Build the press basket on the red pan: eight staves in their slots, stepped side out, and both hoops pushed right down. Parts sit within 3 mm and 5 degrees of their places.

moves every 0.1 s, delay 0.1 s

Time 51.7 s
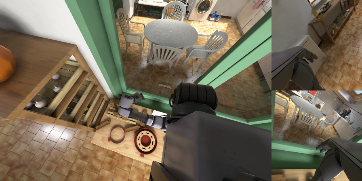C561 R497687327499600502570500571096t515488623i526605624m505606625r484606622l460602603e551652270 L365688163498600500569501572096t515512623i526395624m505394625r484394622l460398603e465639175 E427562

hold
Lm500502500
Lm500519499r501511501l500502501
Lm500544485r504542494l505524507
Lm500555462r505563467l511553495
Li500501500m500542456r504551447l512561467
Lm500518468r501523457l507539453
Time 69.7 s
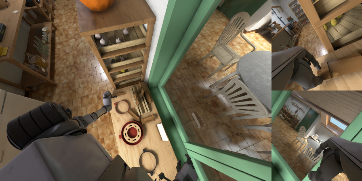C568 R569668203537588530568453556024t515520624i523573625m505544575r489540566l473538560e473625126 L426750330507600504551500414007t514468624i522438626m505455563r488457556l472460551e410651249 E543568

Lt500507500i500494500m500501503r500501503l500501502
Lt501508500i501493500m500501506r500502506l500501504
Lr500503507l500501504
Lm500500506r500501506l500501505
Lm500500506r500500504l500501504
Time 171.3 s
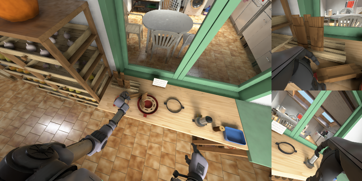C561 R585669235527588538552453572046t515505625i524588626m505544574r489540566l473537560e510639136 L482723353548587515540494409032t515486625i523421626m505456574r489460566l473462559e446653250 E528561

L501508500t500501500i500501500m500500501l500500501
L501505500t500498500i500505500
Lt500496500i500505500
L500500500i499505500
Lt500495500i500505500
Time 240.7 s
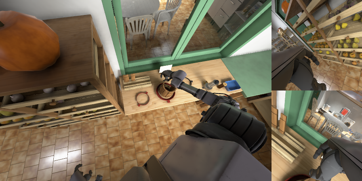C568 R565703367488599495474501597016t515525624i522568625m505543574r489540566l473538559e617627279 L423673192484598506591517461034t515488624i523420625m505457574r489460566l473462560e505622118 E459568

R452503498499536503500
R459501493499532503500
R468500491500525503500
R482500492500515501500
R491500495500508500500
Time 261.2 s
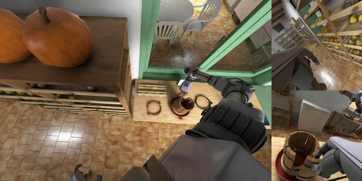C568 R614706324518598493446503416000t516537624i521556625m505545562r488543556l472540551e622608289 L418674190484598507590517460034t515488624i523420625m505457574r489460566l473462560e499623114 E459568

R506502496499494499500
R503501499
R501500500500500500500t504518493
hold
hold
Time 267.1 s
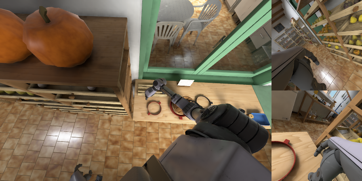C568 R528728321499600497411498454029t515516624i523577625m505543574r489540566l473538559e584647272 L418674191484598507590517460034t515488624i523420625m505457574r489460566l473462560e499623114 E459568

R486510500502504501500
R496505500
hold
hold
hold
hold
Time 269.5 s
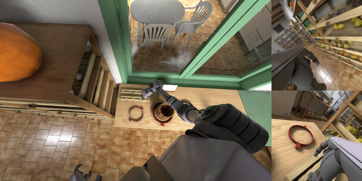C567 R528728326499600500409499458029t515516624i523577625m505543574r489540566l473538559e583646274 L426672194484599507590517460034t515488624i523420625m505457574r489460566l473462560e507620119 E459568

B489476500
B494486500
B499496498
B501501490
B501501479
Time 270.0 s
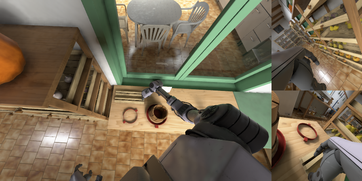C568 R525728325498600500409498458029t515516624i523577625m505543574r489540566l473538559e580646274 L423671194484598507590517460034t515488624i523420625m505457574r489460566l473462560e504620118 E459568

B500500467
B499500457
B499500447
B500499440
B500499432
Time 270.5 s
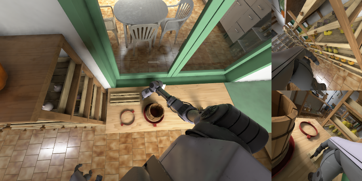C568 R526728322498600500409498460029t515516624i523577625m505543574r489540566l473538559e581646270 L422671192484598507590517459034t515488624i523420625m505457574r489460566l473462560e502620115 E459568

B500500427
B500500423
B500500422
B500500423
R500500500 B500500426
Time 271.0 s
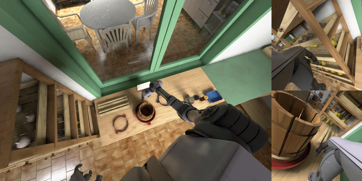C568 R535728324498600500408498461029t515516624i523577625m505543574r489540566l473538559e588646272 L429671195484599507589517458034t515488624i523420625m505457574r489460566l473462560e508620118 E459568

B500500430
B500500434
B500500443
B500500451
B500500460
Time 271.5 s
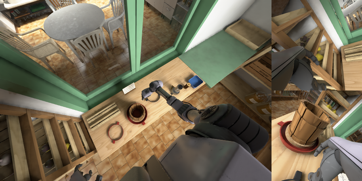C568 R527730324498600500408498460029t515516624i523577625m505543574r489540566l473538559e582648272 L422673194484599507589517459034t515488624i523420625m505457574r489460566l473462560e503622117 E459568

B500500470
B500500482
hold
hold
hold
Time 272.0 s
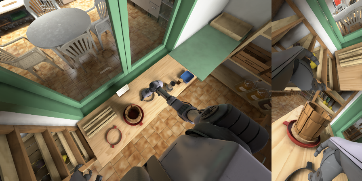C568 R526730326498600500410498457029t515516624i523577625m505543574r489540566l473538559e582648275 L425673193484599507591517461034t515488624i523420625m505457574r489460566l473462560e507622118 E459568

hold
hold
R497502501
R493506501
R487512502500501500500
R484516502
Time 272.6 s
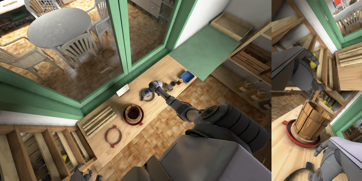C568 R525731326498600500410498457029t515516624i523577625m505543574r489540566l473538559e580649275 L425673193484598507591517461034t515488624i523420625m505457574r489460566l473462560e507622118 E459568

R486514501500501500500
R492510500
R497505499
R499501500
hold
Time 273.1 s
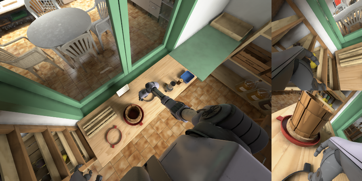C568 R519738326498600499409498459029t515516624i523577625m505543574r489540566l473538559e571649277 L425673193484598507591517461034t515488624i523420625m505457574r489460566l473462560e507622118 E459568

hold
R500502500
R500505500
R499511500
R499515499t500503500i500499500
R499517499t500504500i499495500
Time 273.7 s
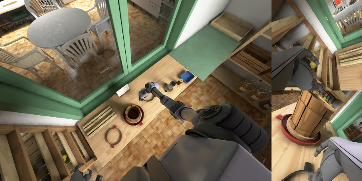C568 R519740326498600500409498459029t515516624i523577625m505543574r489540566l473538559e570649278 L425673193484598507591517461034t515488624i523420625m505457574r489460566l473462560e507622118 E459568

R500516499t501510499i499491499r500500499
R500513500t500501500i500499500r500499500
R500510500t500502500i500499500
R500506501t500502500i500498500r500500501
R500503500i500496500
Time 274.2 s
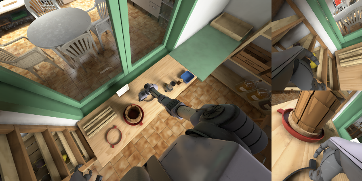C568 R519748326498600500409498459022t515521624i523572625m505543574r489540566l473538559e563648283 L425673193484598507591517461034t515488624i523420625m505457574r489460566l473462560e507622118 E459568

R500501500t500504500i500496500
R500501500t500504500i500497500
Ri500496500
Rt500504500i500496500
Rt500506499i499495499r500500499
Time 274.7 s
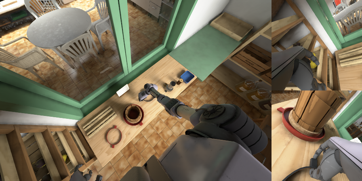C568 R519749326498600500409498459014t515526624i522567625m505543574r489540567l473538559e562648284 L425673193484598507591517461034t515488624i523420625m505457574r489460566l473462560e507622118 E459568

Rt502522493i498480492m500500498r500500497l500500498
Rt504536484i497467483m500500497
Rt506539481i497463480m500500497r500500497l500500497
R500498500t507539481i497463479m500500497r500500497
R500495500m500500497r500500497l500500498
R499491501500501500500m500500497r500500497l500500498
R495488502500503500500m500500497r500500497l500500498
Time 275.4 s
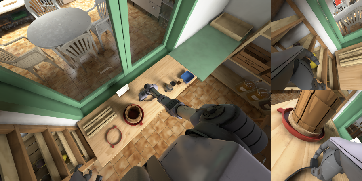C568 R519748326498600499409498459009t512530623i522564625m505544569r489540561l473538556e563648283 L425673193484598507591517461034t515488624i523420625m505457574r489460566l473462560e507622118 E459568

R489486504500508500500
R483486506500512500500t510539480i497464480m500500497r500501497l500501498
R477489509500517499500
R474494510501519499500t512540480i497465481m500500497l500501498
R473500511501520500500t513540480m500501498r500501499
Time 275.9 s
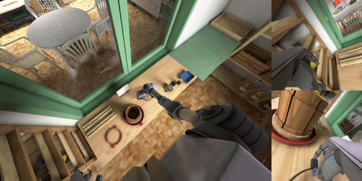C568 R512742328498600499403498476009t510529624i522563624m505544565r488541557l473538553e565650278 L425673193484598507591517461034t515488624i523420625m505457574r489460566l473462560e507622118 E459568

R476505511501520500500
R481509510501516499500m500501499r500502499l500501499
R487511506501511499500
R493511504501506500500
R498510501500503500500
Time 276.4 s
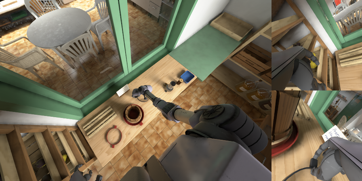C568 R500745333498600500400498508010t513529624i522563624m505545563r488543556l472540551e556649277 L425673193484598507591517461034t515488624i523420625m505457574r489460566l473462560e507622118 E459568

R500507500
R500505500
hold
hold
Ri497463479
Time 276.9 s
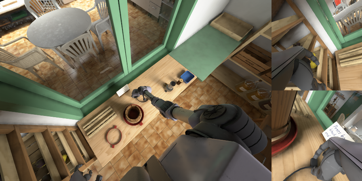C568 R500749334498600500401498510010t513530624i522564625m505545562r488543556l472540551e553648280 L425673193484598507591517461034t515488624i523420625m505457574r489460566l473462560e507622118 E459568

hold
R500500500t508530488i497471487 L500500501t500498500i500502500
Rt503511497i499489497 L499499505501501499500t500494500i500505500
Rt500499500i500501500 L498498512502502498500
R500497500 L495498525503505496500i500505500
R500494501i500501500 L493499539505508493500t500499500i500502500
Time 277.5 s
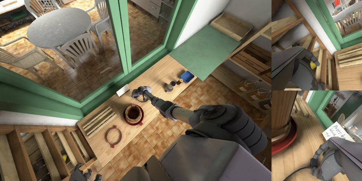C568 R500749334498600500401498510012t513529624i522565625m505545562r488543556l472540551e553648280 L425673195486599508590517460028t515483624i523424625m505457574r489460566l473462560e507624120 E459568

R498487501t500500499 L491502549507510491500t500494499i499506499m500500498r500500499l500500498
R495479501499502500500t500498500i500502500 L490507554507511490500t500499500i500501500m500500501r500500501l500500499
R488473501497506500500t501492500i501507500m500499504r500498503l500499503 L490510556507512489500t500497500i500504500m500500499r500500499
R479467503495509500500t502491501i501508501m500498507r500499505l501498505 L490511557506511489500t500502501i500498501m500500501r500500501l500500501
R469464504493512500500m500499509r500499505l500498506 L488512557506511489500
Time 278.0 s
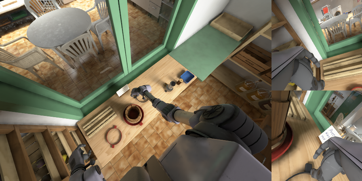C568 R497740334498600498401499514016t513526624i522569625m505544563r488543556l472539551e556650274 L421676223505598521583507445022t515480624i523428625m505457574r489460566l473462559e496644143 E459568

R463463506492515501500i500502500r500499506l500499505 L489514557506512489500
R459463507491516502500m500501504r500499505 L489515556505512489500
R459464507491516502500i500499500m500500503r500499504l500500502 L489517556505511488500i500499500
R458464508491517502500m500500502 L489519556504511488500
R457466507491517503500r500499501l500500501 L489520554504511488500
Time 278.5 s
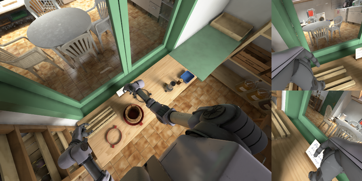C568 R478720336494599484408501540025t514519624i523574625m505544573r489541565l473538558e546649272 L416683254531591526570497428024t515481625i523427626m505457574r489460567l473462559e478653170 E459568

R461470507493515503500 L491521548503509489500
R467476506494512503500 L492522541502508490500
R478485504495508502500 L495517526501506494500
R487493503497505501500 L497511513501503497500
R495498500
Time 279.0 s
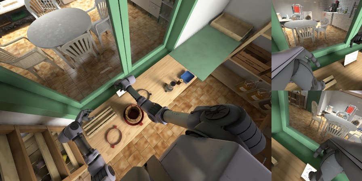C568 R458705339484595474421504562025t514519624i523574626m505543574r489540566l473538559e533645274 L412693278552582524554490417025t515481625i523426626m505457574r489460567l473462559e461650193 E459568

L499503500
hold
L500500500
B500500499
B498499492
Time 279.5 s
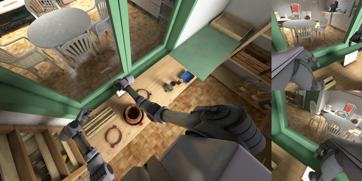C568 R457704340483595474423504563025t514519624i523574626m505543574r489540566l473538559e531644274 L412695279553582524554489416025t515481625i523426626m505457574r489460567l473462559e460649195 E459568

B494498480
B490498465
B486497451
B483496440
B482495434
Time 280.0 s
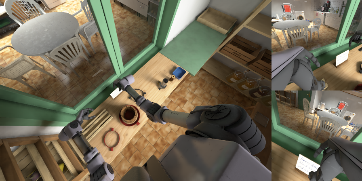C568 R460702337483595474424504565025t514519624i523574626m505543574r489540566l473538559e530641270 L413692278553582522551489415025t515481625i523426626m505457574r489460567l473462559e458646191 E459568

R500500500 B480496428
B480496428
B480496431
B482496436
B485496444
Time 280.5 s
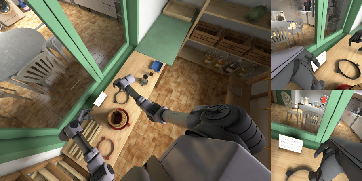C568 R459706339482595474424504565025t514519624i523574626m505543574r489540566l473538559e529646272 L412696280553582522551489415025t515481625i523426626m505457574r489460567l473462559e458651192 E459568

B488497457
B492498471
B496499486
hold
hold
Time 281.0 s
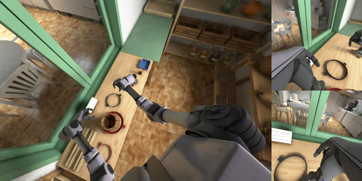C569 R455704336483595474423504564025t514519624i523574626m505543574r489540566l473538559e529644269 L409695276553582523553489416025t515481625i523426626m505457574r489460567l473462559e456649191 E459568

hold
hold
hold
R500502500 L500502500
R500507500e500507500 L500507500e500507500
R500514500e500515500 L500514500e500515500
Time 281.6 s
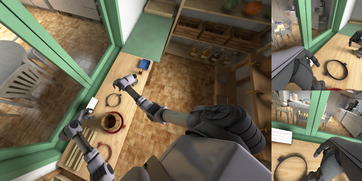C569 R455705336483595474423504564025t514519624i523574626m505543574r489540566l473538559e529644269 L409695276553582523553489416025t515481625i523426626m505457574r489460567l473462559e456649191 E459568

R500520500e500520500 L500520500e500520500
R500525500e500521501 L500525500e500521500
R500526500e500521501 L500526500e500521500
R500523500e500521500 L500523500e500521500
R500520500e500521500 L500519500e500521500
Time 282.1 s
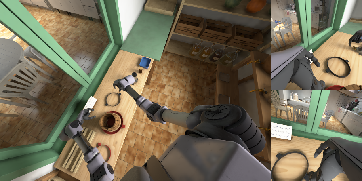C568 R455707337483595474423504564025t514519624i523574626m505543574r489540566l473538559e529645272 L409697278553582523553489416025t515481625i523426626m505457574r489460567l473462559e457650193 E459568

R500519500e500521500 L500519500e500521500
R500520500e500520500 L500521500e500520500
R500520500e500520500 L500521500e500520500
R500520500e500521500 L500520500e500521500
R500521500e500521500 L500520500e500521500
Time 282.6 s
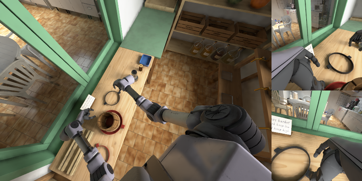C568 R453707338483595474423504564025t514519624i523574626m505543574r489540566l473538559e528645272 L408697278553582523553489416025t515481625i523426626m505457574r489460567l473462559e456650193 E459568

R500521500e500520500 L500520500e500520500
R500518500e500520500 L500518500e500520500
R500512500e501521498 L500513500e500520500
R500507500e500513499 L500507500e500513500
hold
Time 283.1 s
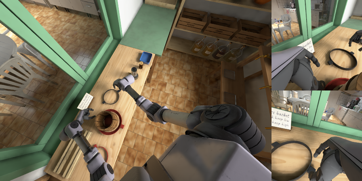C569 R455706334484595474422504562025t514519624i523574626m505543574r489540566l473538559e530645269 L411696273552582524555490417025t515481625i523426626m505457574r489460567l473462559e460650189 E459568

hold
hold
hold
L500499504
L501498510
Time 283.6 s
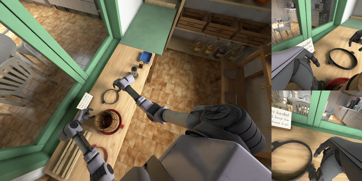C569 R455704334484595473422504562025t514519624i523574626m505543574r489540566l473538559e530644269 L411694273552582524555489417025t515481625i523426626m505457574r489460567l473462559e460649189 E459568

R501499501 L503499522
R502499501 L507502533
R502500502 L511508542
R502501501500501500500 L515515544
R502501501 L516519539
